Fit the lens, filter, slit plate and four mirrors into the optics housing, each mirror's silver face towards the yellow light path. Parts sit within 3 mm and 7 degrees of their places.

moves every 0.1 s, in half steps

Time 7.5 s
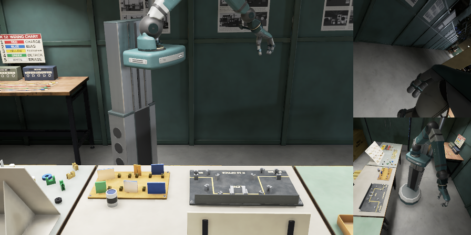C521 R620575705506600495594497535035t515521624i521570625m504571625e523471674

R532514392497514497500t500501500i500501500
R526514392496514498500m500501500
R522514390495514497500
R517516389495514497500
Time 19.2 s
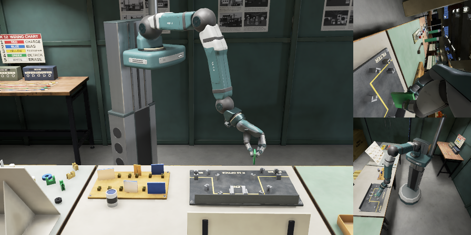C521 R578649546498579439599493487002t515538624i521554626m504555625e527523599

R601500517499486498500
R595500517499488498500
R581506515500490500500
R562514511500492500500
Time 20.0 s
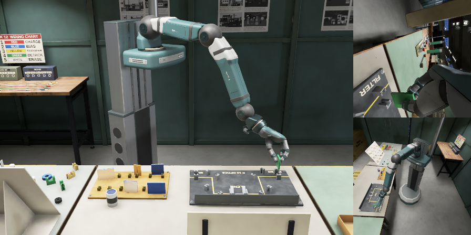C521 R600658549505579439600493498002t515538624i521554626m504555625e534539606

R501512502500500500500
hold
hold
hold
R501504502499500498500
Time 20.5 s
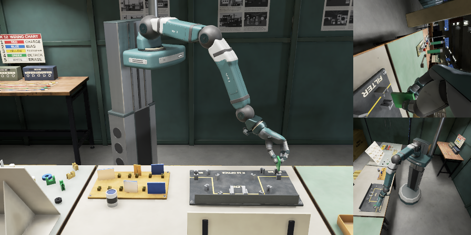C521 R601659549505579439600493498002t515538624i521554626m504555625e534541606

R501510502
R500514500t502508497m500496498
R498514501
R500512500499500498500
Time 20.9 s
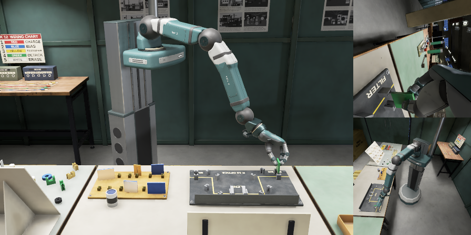C521 R601662549505579439600492498002t516537624i521554626m504554625e534544607

R500510500
R498510501
R500510500
R502514499
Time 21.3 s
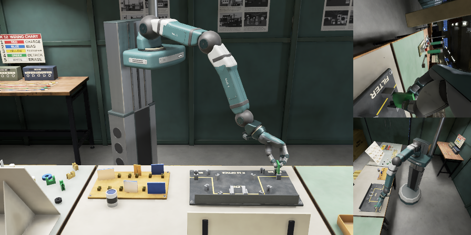C521 R601664549506578438600492498002t516537624i521553625m504554625e534546607

R500518500
R500520500
R500518500
R500512500
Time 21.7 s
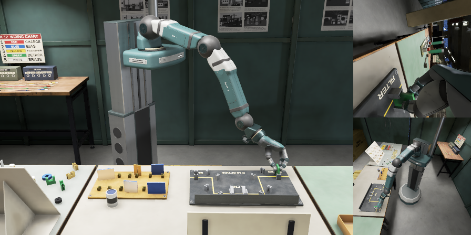C521 R601668549506578438600492498002t516537624i521553625m504554625e533551607

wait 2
Rt501507498i499496498m500498499
Rt500502500i500499500m500499500
Rt500499500i500501500m500501500
Rt500497500i500503500m500503500
Rt501495500i500505500m500505500
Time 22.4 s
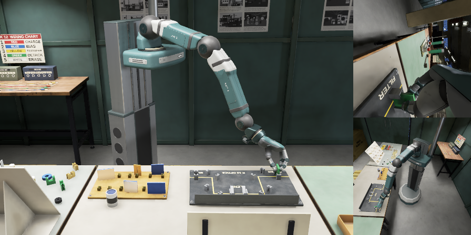C521 R601668549506578438600492498005t515535625i521555626m504556625e533552607

Rt500492500i500511500m500509500
Rt500495500i500508500m500507500
R500498500t500498500
hold
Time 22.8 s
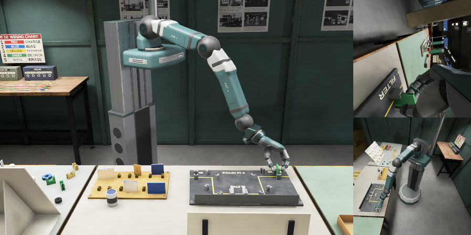C521 R601668549506578438600492498020t515529625i521564625m504564625e533552607

hold
hold
hold
R500484500t500493500i500507500m500507500
R499466498
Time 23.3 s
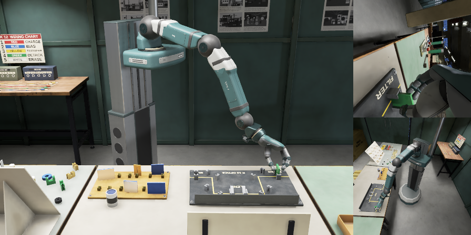C521 R601666549506578438600491498027t515526625i521568625m504568625e533550607

R496446498
R489434496503504500500
R472446492506508498500
R453466487507512496500
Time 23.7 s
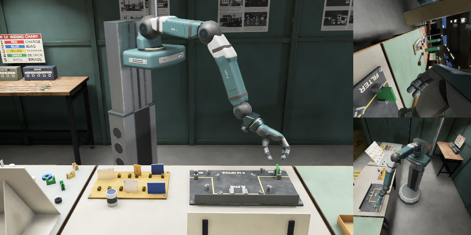C521 R596654549504580440599490494034t515522625i521571625m504571625e534536605

R432484481510520494500
R414494476514526491500
R403498472515528490500
R402500470515530490500
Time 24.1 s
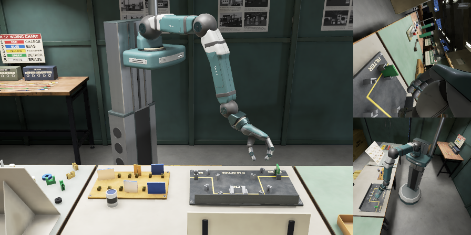C521 R578653544499586448595485474034t515522625i521571625m504571625e528528599

R400500472514530488500
R400498472512530490500
R402498470512532490500
R403500472514532488500
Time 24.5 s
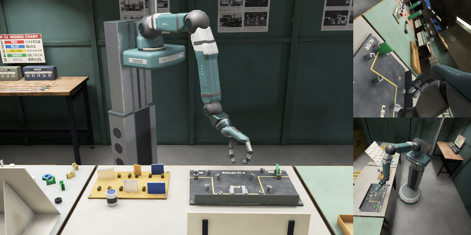C521 R556653539496591458585481450034t515522625i521571625m504571625e519524592

R404500473511532488500
R404498473511532488500
R404498473511532488500
R406500472508532488500
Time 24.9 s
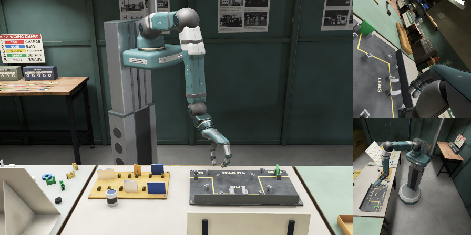C521 R536653534496594467568478430034t515522625i521571625m504571625e509522585

R407500474508532488500
R408498475508532488500
R408498475508532488500
R407500476508532488500
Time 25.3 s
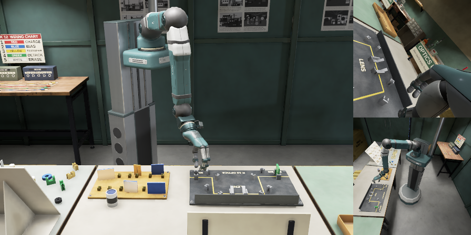C521 R519652529498596473549477416034t515522625i521571625m504571625e497521580

R407500476505532488500
R410500477505532488500
R408500478505532488500
R407500476504532486500
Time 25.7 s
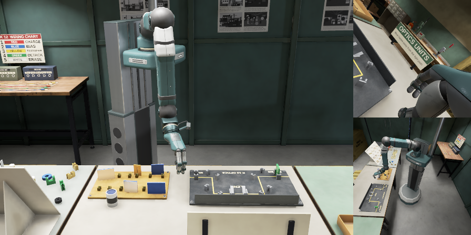C521 R497653524502598478521478405034t515522625i521571625m504571625e485520576

R408500478504532486500
R408500478504532486500
R408498478504532486500
R407500479504532486500
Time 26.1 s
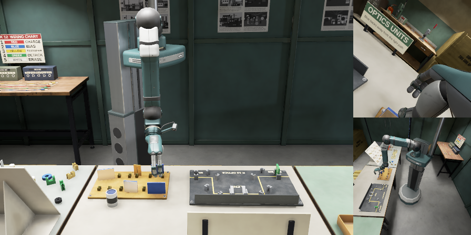C521 R478652519508598480495480402034t515522625i521571625m504571625e472520575

R405500478501532486500
R404500479501532486500
R405500481501532486500
R404500479500532484500
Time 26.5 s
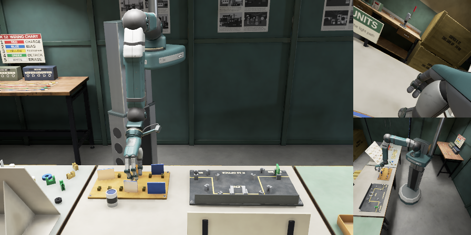C521 R458653514514597478468483407034t515522625i521571625m504571625e460521575

R402500480500532484500
R402498480500532484500
R400498480498532486500
R400500480498532486500
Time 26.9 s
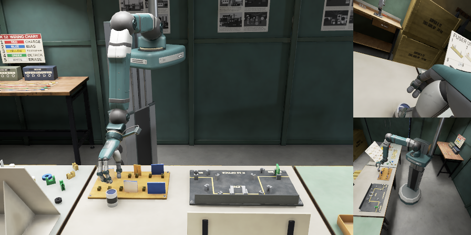C521 R437652509520594474445488418034t515522625i521571625m504571625e448523576

R400502480498532486500
R401502482498530486500
R411508484497526487500
R427516488497522490500
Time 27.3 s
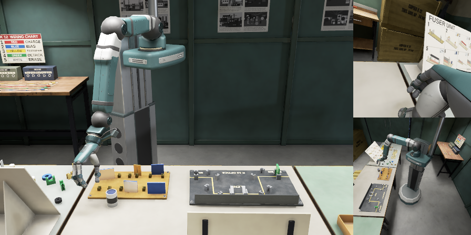C521 R417654505523592468427494432034t515522625i521571625m504571625e438528579

R448518491498514494500
R468518496499508496500
R484510500499504498500
hold
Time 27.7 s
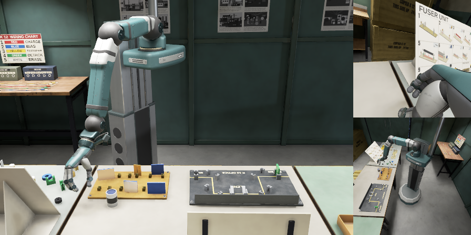C521 R412657504524591465423496436034t515522625i521571625m504571625e435533580

hold
hold
B499500501
B494500507
B484500520
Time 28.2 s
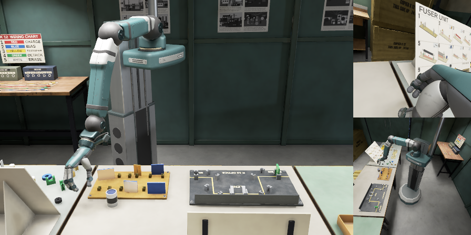C521 R412657504524591465423496436034t515522625i521571625m504571625e434533580

B471499535
R498498501 B460498548
B452498557
R500500500 B445497564
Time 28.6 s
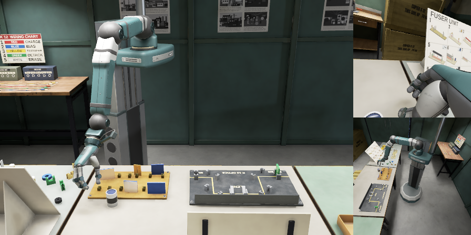C521 R421657508528591469433495426034t515522625i521571625m504571625e432533587

B441496570
R501500502 B439496573
B440496570
B444496567
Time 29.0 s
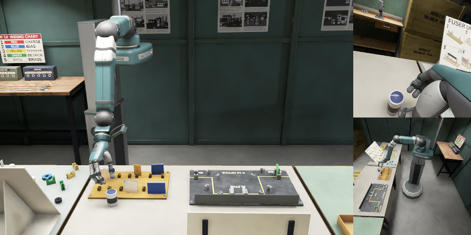C521 R433657517535591476451495413034t515522625i521571625m504571625e427533596

B450497560
B457498550
R501502498 B466498539
B477499527
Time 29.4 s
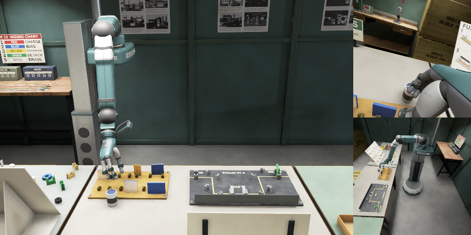C521 R441657525538591482466496406034t515522625i521571625m504571625e422533603

R502500500 B489499512
R500500500
hold
hold
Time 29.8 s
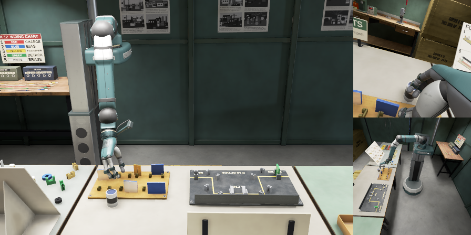C521 R441657526538591483468495405034t515522625i521571625m504571625e421533603

hold
R508502499500498500500t500503500i500497500m501498500 B500500500
R519508495500496502500t500506500i500495500m501495500
R533518493500492502500t500506500i500495500
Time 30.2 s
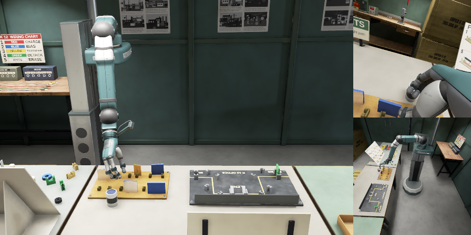C521 R443658526538591483469495405029t515525625i521569626m504569625e422534603

R543530491500490502500t500505500i500494500m500495500
R537536492500492502500t500505500i500495500m500495500
R525538494500494502500t500504500i500494500m500495500
R514530496t500505500i500494500m500495500
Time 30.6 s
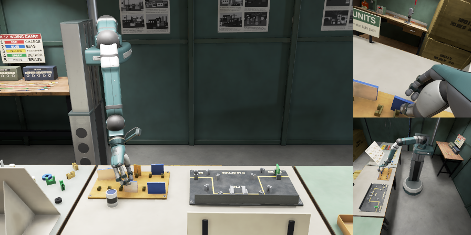C521 R451665524537592486475495403016t515531625i521562626m504563625e426544605

R504518499t500505500i500494500m500495500
R500508502t500505500i500494500m500495500
Rt500505500i500494500m500495500
Rt500505500i500494500m500495500
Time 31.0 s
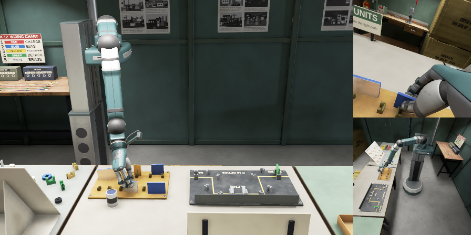C521 R451668524537592486475495403004t516537625i521555626m504557625e426547605

Rt500500499i500498500m500495500
Rt500505498i499496498m500499499
Rt500510497i499494497
Rt501512497i500497498m500500499
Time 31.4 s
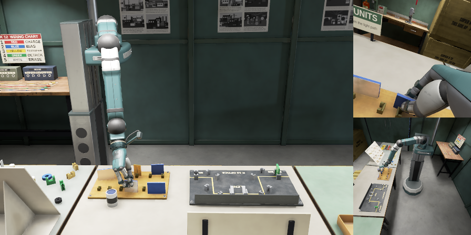C521 R451667524537592486475495403003t515535625i521551626m504555625e426547605

Rt501511497i500498498
Ri500498498
Ri500498498
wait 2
R500486500
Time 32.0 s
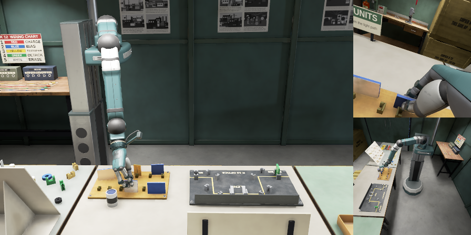C521 R451667524537592486475495403002t515536625i521551626m504556625e426547605

R500466500
R500440498
R500424502
R498428512
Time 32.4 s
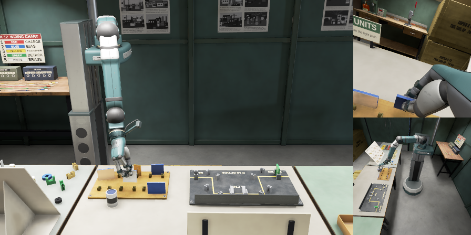C521 R451656524537592486475495403002t514536625i521551626m504556625e426534604

R494444525
R489470546502502500500
R486490565502502498500t503511497m500498499
R482498584502504498500
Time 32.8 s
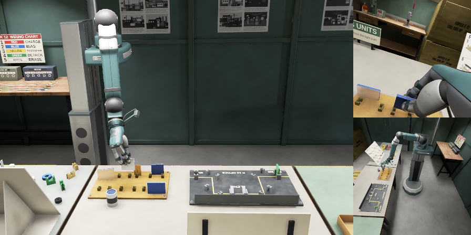C521 R448648536538591486474496404002t515536625i521551626m504556625e426522605

R478500596504504497500
R477502603504504497500
R477502603502504498500
R477500601502504498500
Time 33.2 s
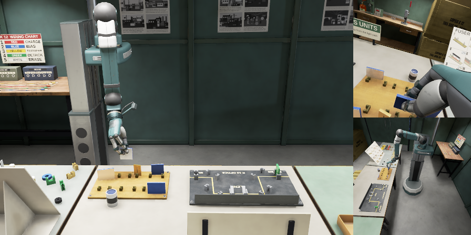C521 R443648556539591486471498404002t515536625i521551626m504555625e425515606

R477502603504504497500
R479502602504504497500
R479500600504504497500
R477500601502504498500
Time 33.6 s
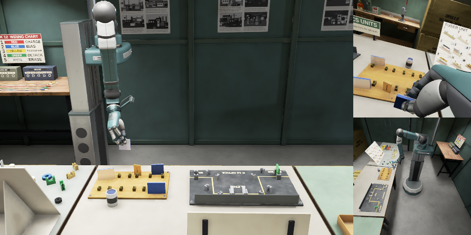C521 R437648581541590486468500405002t515536625i521551626m504555625e424514606

R477502603502504498500
R477502603504504497500
R479502598504504497500
R481502586502504498500
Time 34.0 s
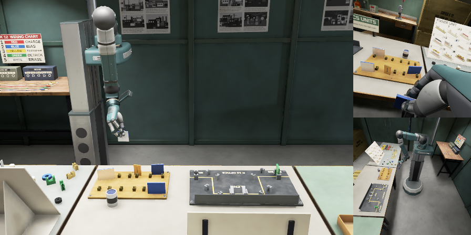C521 R432648603542590486465502406002t515536625i521551626m504555625e424519605

R485502571502504498500
R489502548
R494500527
R498500512
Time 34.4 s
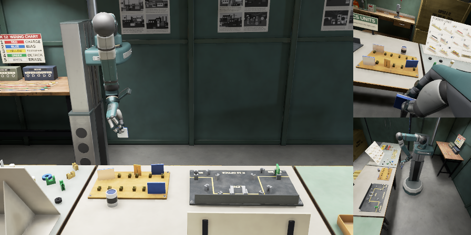C521 R430648613543589486463503407002t515536625i521551626m504555625e423525604

hold
hold
hold
R500500500500502498500 B503500498
B510500495
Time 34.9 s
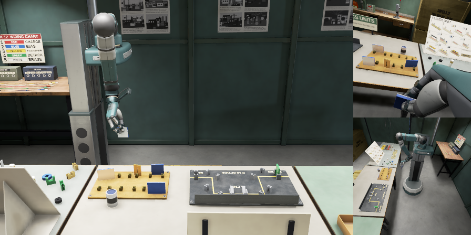C521 R430648613543589486463503407002t515536625i521551626m504555625e423526604

R502500500500500500500 B517500491
B524500488
B530500485
Rt504511496 B536499481
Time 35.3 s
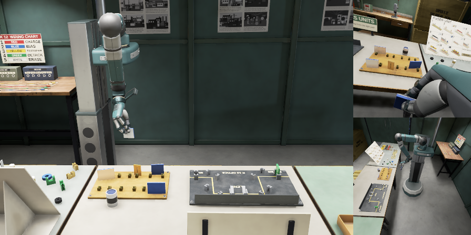C521 R439648610543589484459503409002t515536625i521551626m504555625e430526602

B541499478
B547499477
B552499474
R500500500 B557499470
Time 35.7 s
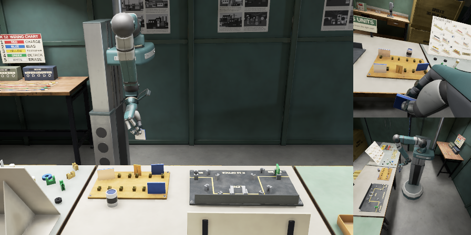C521 R454648605541589481452503413002t516536625i521551626m504555625e444526598

B561498468
B564498466
B566498465
B568498465
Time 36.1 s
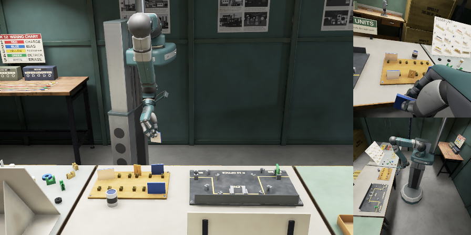C521 R473648596539589476443503418002t516536625i521551626m504555625e462526590

B570497463
B571497463
B572497464
B571498465
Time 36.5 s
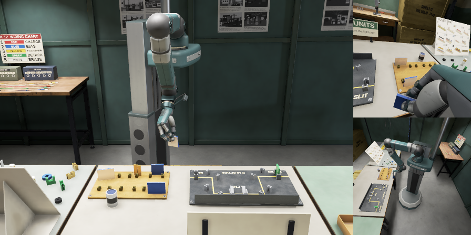C521 R494648584536589472433503425002t516536625i521551626m504555625e482526579

B569498465
B567498464
B565498465
B562498468
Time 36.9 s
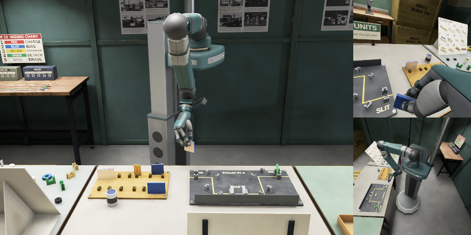C521 R511648570533589468426503433002t516536625i521551626m504555625e499526567

B558498470
B554498472
B549498475
B543499478
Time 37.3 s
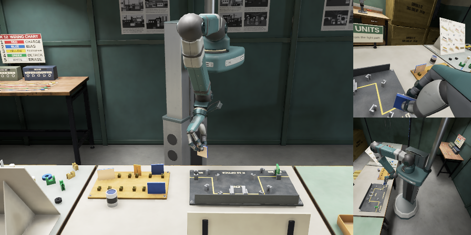C521 R524648559530589466420503440002t516536625i521551626m504555625e512526556

B538499482
B532499484
B525499487
B519499491
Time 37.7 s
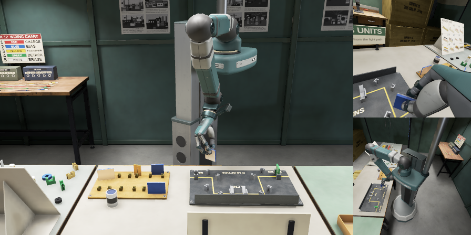C521 R531648551528589464418503444002t516536625i521551626m504555625e519526549

B513499494
hold
hold
hold
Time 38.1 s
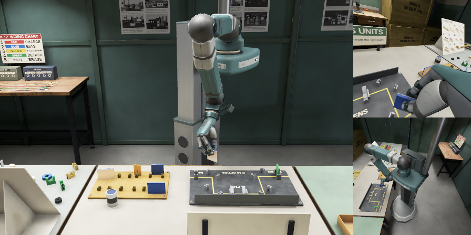C521 R532648550528589464417503444002t516536625i521551626m504555625e522526547

hold
hold
hold
hold
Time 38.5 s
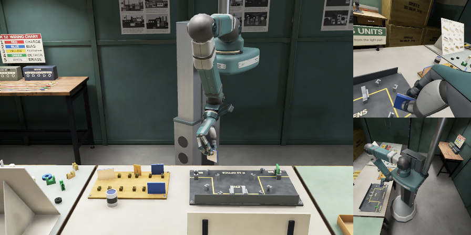C521 R532648550528589464417503444002t516536625i521551626m504555625e521526547

hold
hold
R503510497 B500500500
R504522496499500499500
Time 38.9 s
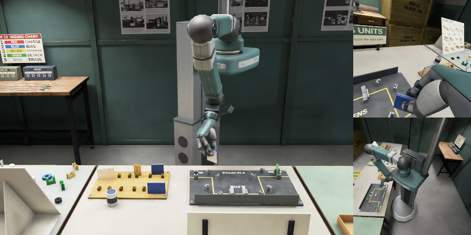C521 R532649550528589464417503444002t516536625i521551626m504555625e521526547

R503538497
R500548497
R500542500
R500528500
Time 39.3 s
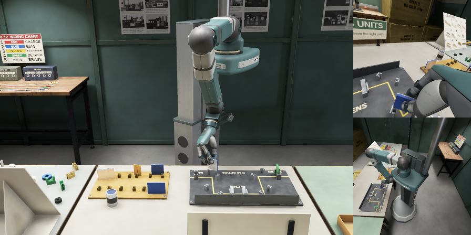C521 R532659549529589464417504444002t516536625i521551626m504555625e522536546

R500512500
hold
hold
R500504503499502499500
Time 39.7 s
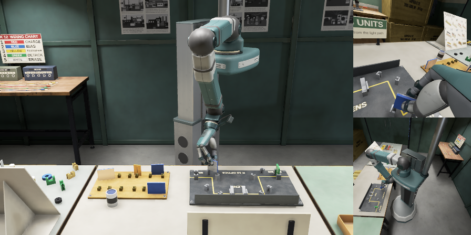C521 R532660549529589463417504444002t516536625i521551626m504555625e522537546

R500508503
R501510501
R500510500
R499510501t502511497i499498498m500499499
